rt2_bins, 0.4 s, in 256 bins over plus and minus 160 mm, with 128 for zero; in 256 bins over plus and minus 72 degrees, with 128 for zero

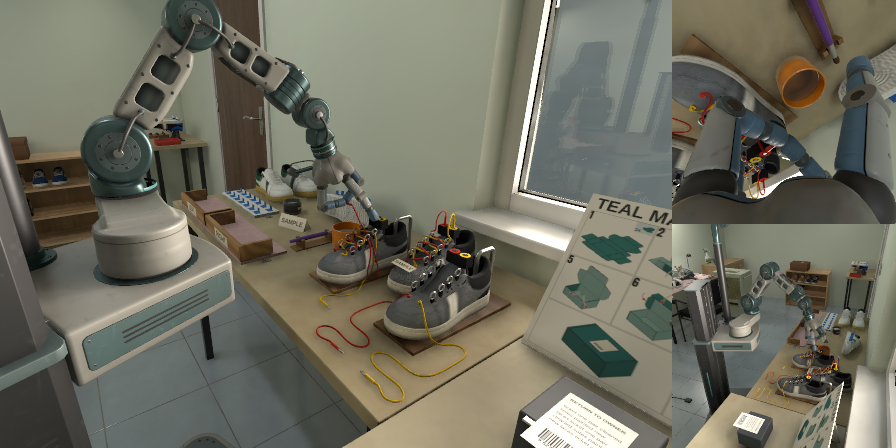R 560 -62 145, 35 -16 -92, 89 -26 38, 0, tips 0 -7 127, 106 0 152, 0 7 128, -104 0 152. Base. Camera -229 -583 456, 77 54 -35, 58 -82 0

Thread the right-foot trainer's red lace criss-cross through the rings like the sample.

0 91 188 151 132 153 136 255 128 129 126 126 128 129 128 125 125 130 128 130 128 128 128
